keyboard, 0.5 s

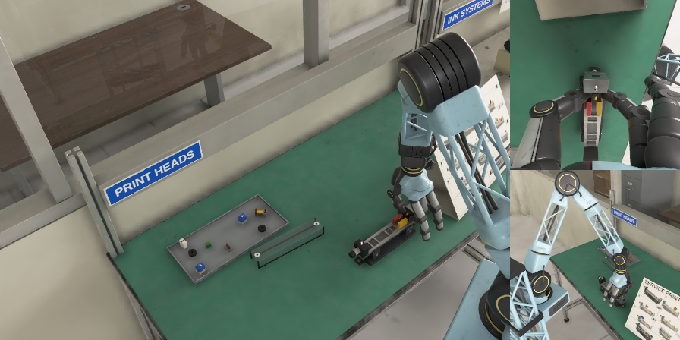R 363 1205 1062, 4 100 -2, 60 -4 -80, 20, tips 0 -23 175, 30 94 177, 0 21 178, -30 95 176. Base. Camera 1279, -6 68 73, 100 8 0

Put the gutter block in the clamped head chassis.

> a2 f1 x15
